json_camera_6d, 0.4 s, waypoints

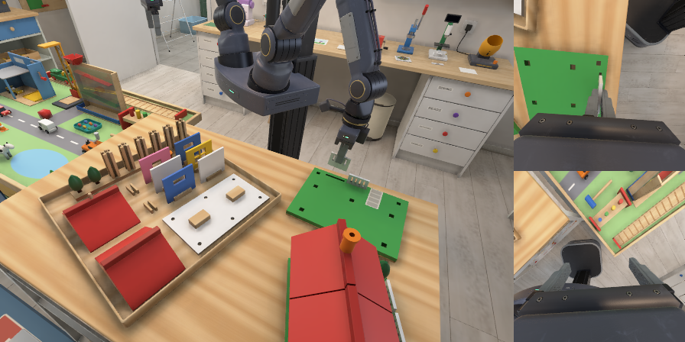R -411 -573 1105, -4 76 65, -49 -58 65, 110. L 247 -39 815, -9 74 66, 50 -54 68, 5. Base. Camera 1345, 4 -76 -65
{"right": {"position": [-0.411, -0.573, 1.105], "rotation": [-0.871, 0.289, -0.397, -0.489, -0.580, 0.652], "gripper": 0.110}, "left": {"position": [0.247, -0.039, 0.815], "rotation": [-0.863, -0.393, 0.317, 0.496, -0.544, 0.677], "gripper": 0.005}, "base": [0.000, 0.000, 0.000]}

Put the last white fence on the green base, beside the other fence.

{"right": {"position": [-0.411, -0.573, 1.105], "rotation": [-0.871, 0.289, -0.397, -0.489, -0.579, 0.652], "gripper": 0.110}, "left": {"position": [0.249, -0.017, 0.834], "rotation": [-0.863, -0.391, 0.321, 0.498, -0.545, 0.675], "gripper": 0.000}, "base": [0.000, 0.000, 0.000]}
